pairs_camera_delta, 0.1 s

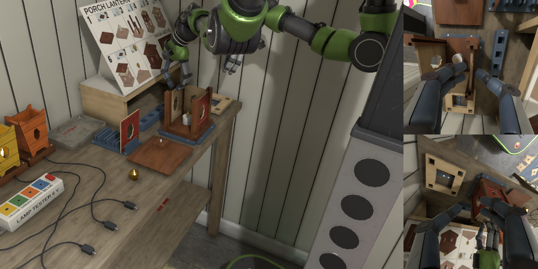R 91 -238 1200, -39 78 49, 7 55 -83, 33, tips 0 -25 145, 12 25 147, -12 24 146. L -89 -171 1174, -5 91 42, -88 -24 41, 17, tips 0 18 145, 12 -17 146, -12 -16 146. Base. Camera 668, 6 -83 -55

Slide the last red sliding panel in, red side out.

R: position x=+0 y=+0 z=+0 thumb thumb_x=+0 thumb_y=+0 thumb_z=+0 index index_x=+0 index_y=+0 index_z=+0 middle middle_x=+0 middle_y=+0 middle_z=+0 | L: position x=+2 y=-21 z=-15 rotation rx=-0.1 ry=-0.1 rz=-0.2 grip=+1 thumb thumb_x=+0 thumb_y=+0 thumb_z=+0 index index_x=+0 index_y=+0 index_z=+0 middle middle_x=+0 middle_y=-1 middle_z=+0 | base forward=+0 left=+0 turn_left=+0.0
